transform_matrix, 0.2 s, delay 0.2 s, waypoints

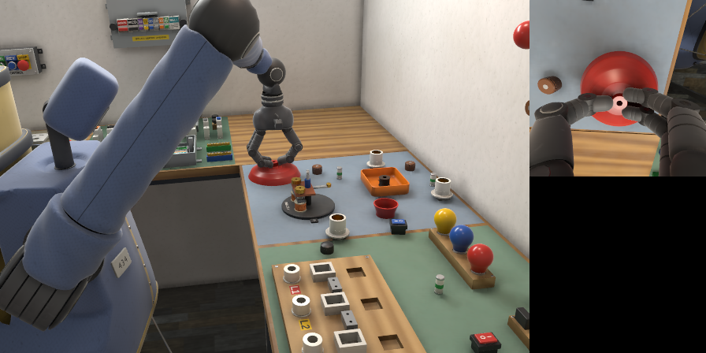R 497 339 33, 0 -1 -100, -99 -13 0, 13, tips 0 -18 157, 15 17 159, -15 18 159. Base. Camera 509 -975 571, -3 92 -40, 100 1 -4
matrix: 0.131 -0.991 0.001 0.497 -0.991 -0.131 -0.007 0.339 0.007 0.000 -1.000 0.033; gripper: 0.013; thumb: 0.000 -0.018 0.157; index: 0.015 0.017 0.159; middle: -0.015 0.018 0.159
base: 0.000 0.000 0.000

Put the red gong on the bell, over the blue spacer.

matrix: 0.116 -0.993 0.006 0.497 -0.993 -0.116 -0.009 0.339 0.010 -0.005 -1.000 0.045; gripper: 0.000; thumb: 0.000 -0.012 0.154; index: 0.015 0.012 0.158; middle: -0.015 0.011 0.156
base: 0.000 0.000 0.001
